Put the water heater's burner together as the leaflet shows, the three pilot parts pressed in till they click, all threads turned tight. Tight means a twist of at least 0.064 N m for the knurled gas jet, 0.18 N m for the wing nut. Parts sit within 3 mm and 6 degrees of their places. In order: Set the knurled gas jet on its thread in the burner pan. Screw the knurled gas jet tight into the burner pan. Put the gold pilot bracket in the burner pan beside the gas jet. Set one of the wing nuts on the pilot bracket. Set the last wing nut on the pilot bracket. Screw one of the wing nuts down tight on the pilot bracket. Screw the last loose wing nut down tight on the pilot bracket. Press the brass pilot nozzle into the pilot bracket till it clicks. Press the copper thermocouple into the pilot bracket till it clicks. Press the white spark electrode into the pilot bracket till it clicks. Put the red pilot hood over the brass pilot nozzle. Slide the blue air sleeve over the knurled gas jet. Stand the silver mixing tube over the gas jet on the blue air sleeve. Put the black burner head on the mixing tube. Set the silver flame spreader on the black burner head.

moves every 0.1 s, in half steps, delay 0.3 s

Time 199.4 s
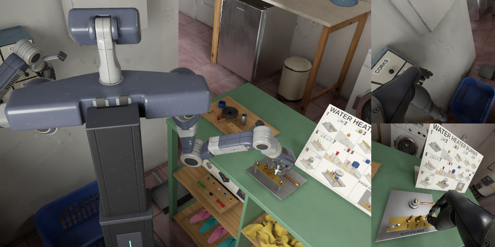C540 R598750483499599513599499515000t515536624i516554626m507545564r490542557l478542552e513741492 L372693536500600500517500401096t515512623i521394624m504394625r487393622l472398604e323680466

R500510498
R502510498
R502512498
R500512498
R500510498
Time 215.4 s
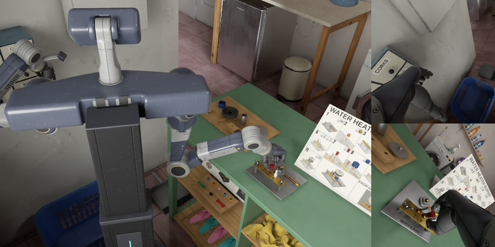C540 R593753488519597486578494563015t515526624i515568626m507544570r490541562l478540556e500743481 L371693536500600500517500401096t515512623i521394624m504394625r487393622l472398604e323680466

R500480498m500500502r500500502l501500502
R500470498m500500502
R501468496
R501480496r500499501l500499501
hold
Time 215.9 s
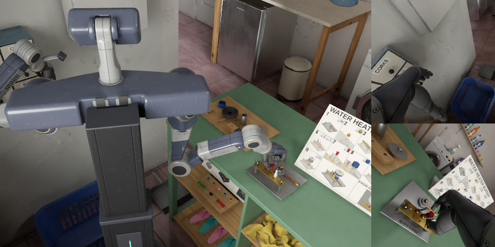C540 R593750488519597486578493563015t515526624i515568626m507544573r490541565l478540559e503743483 L371693536500600500517500401096t515512623i521394624m504394625r487393622l472398604e323680466

hold
hold
Rt500495502i501506501m499500505
Rt500484502i500518501m498505523
Rt500472501i506529500m497528544
Rt501470498i505529498m500552545
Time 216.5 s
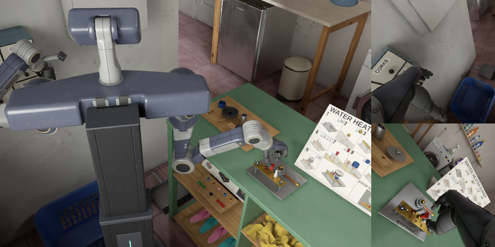C540 R593747488519597486578493563015t515526624i515568626m507543574r490540566l478539560e505743485 L371693536500600500517500401096t515512623i521394624m504394625r487393622l472398604e324680466

Rt501476497i505517498m502552528
Ri504509498m501538508
Rm501518500
hold
R500498502t500503501i501496501m500496500
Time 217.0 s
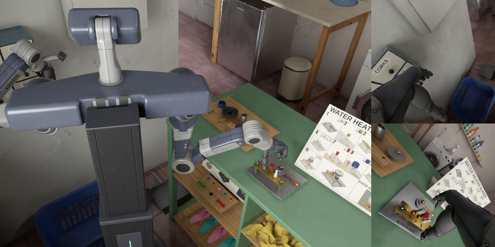C540 R593747488519597486578494563093t515491624i521603625m506594626r490540566l478539560e505743485 L371693536500600500517500401096t515512623i521394624m504394625r487393622l472398604e323680466

R496490513t499512502i501488501m500489500
R492480526t500516502i500487501m500489500
R486480547t500513500i500490499m500489499
R481484568502498502500t500508499i500491499m500488499
R476490585503494504500t500508499i500490500m500488500
